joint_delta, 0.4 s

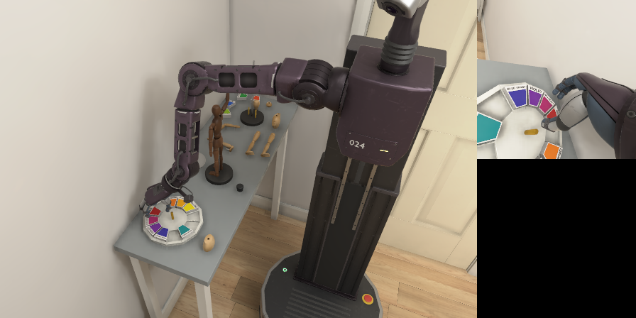R joints -9 86 -56 91 1 -39 128, 247 -563 70, -7 -11 -99, 62 -79 4, 48, tips 13 9 105, 20 70 105, 5 69 105, -9 34 51, -18 33 46. Torso joints 821. Base. Camera 874 -35 1042, -67 -27 -69, -38 93 0

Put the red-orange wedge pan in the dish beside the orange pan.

R400615408733188385744498t500501500i500498500m500499500r500499504l501500503 B500500500
